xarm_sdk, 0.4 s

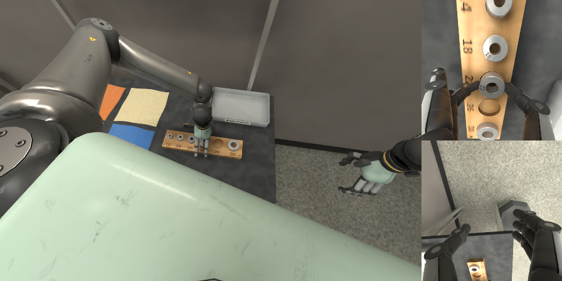R 417 -361 193, -1 0 -100, -97 -24 1, 77, tips 0 -48 145, 23 46 147, 0 47 147, -23 46 147. L 417 189 43, 0 1 -100, 97 24 0, 39, tips 0 30 145, 23 -87 141, 0 -27 146, -23 -78 145. Base. Camera 113 23 733, 41 18 -90, 39 -92 0
right.set_servo_cartesian([416.5, -361.4, 192.7, 179.6, 0.3, -76.2])
right.set_gripper_position(518)
right.move_thumb(0.0, -47.9, 144.7)
right.move_index(23.0, 46.4, 146.8)
right.move_middle(0.0, 46.6, 146.5)
right.move_ring(-23.0, 45.9, 146.6)
left.set_servo_cartesian([416.5, 189.1, 43.2, 179.7, -0.3, 103.6])
left.set_gripper_position(265)
left.move_thumb(0.0, 30.0, 144.7)
left.move_index(23.0, -87.4, 141.1)
left.move_middle(0.0, -27.1, 146.5)
left.move_ring(-23.0, -78.5, 144.6)
base.move(0.0, 0.0, 0.0)

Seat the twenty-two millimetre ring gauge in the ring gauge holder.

right.set_servo_cartesian([416.3, -361.3, 192.8, 179.6, 0.2, -76.2])
right.set_gripper_position(517)
right.move_thumb(0.0, -47.5, 144.8)
right.move_index(23.0, 46.9, 146.9)
right.move_middle(0.0, 46.2, 146.5)
right.move_ring(-23.0, 46.3, 146.6)
left.set_servo_cartesian([416.0, 188.9, 39.0, 179.7, -0.3, 103.6])
left.set_gripper_position(164)
left.move_thumb(0.0, 19.0, 141.7)
left.move_index(23.0, -88.4, 141.1)
left.move_middle(0.0, -10.0, 141.4)
left.move_ring(-23.0, -78.6, 144.5)
